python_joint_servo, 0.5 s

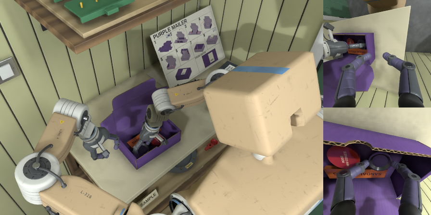R joints 86 -15 -118 49 -52 7 60, 480 25 24, 20 18 -96, -20 97 14, 51, tips 0 -27 146, 0 41 146. L joints 100 32 -98 86 -70 19 58, 450 182 164, 1 -34 -94, -2 94 -34, 27, tips 0 22 146, 0 -22 147. Torso joints 551. Base. Camera -140 397 1053, 54 -41 -74, -60 -80 0
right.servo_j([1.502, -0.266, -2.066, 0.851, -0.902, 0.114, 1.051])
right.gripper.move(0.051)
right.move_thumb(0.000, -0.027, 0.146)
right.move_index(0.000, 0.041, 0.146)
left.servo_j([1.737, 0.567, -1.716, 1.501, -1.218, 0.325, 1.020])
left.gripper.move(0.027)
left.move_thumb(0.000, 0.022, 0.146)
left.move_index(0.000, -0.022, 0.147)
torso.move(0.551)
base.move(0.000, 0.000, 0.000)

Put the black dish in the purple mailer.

right.servo_j([1.586, -0.234, -1.998, 0.952, -0.971, 0.106, 1.090])
right.gripper.move(0.068)
right.move_thumb(0.000, -0.040, 0.146)
right.move_index(0.000, 0.048, 0.146)
left.move_index(0.000, -0.023, 0.148)
